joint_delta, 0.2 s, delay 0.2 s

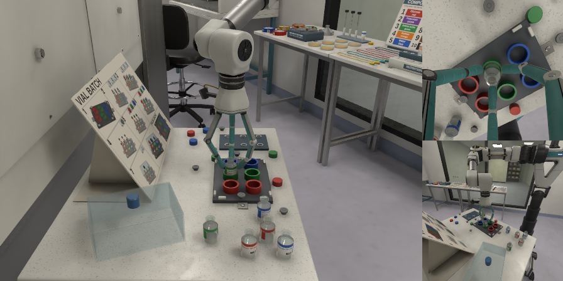R joints 92 75 -118 103 -96 64 22, 410 -386 57, 0 0 -100, -99 -13 0, 35, tips 0 -24 199, 21 12 200, -20 12 200. Torso joints 490. Base. Camera 709 395 536, -27 -85 -45, -95 31 -1

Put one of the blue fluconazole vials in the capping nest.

R515436537586489556647504t500498500i502501500m499501500 B500500500
